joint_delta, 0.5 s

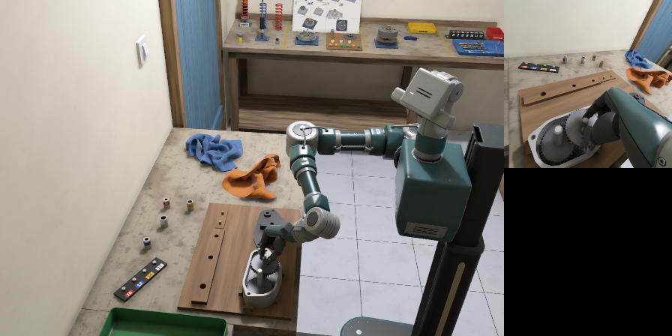R joints 90 -6 -99 105 -130 108 -21, 452 185 104, 33 29 -90, 73 -68 4, 0, tips 16 35 124, 17 57 126, 7 45 62, -10 43 56, -22 42 51. Torso joints 601. Base. Camera 273 1161 1128, 18 -79 -58, -98 -21 -1

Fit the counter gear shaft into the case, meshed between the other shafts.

R475500496496474504497499t503516494i502484493m500500500r500500500l501500500 T505 B500500500
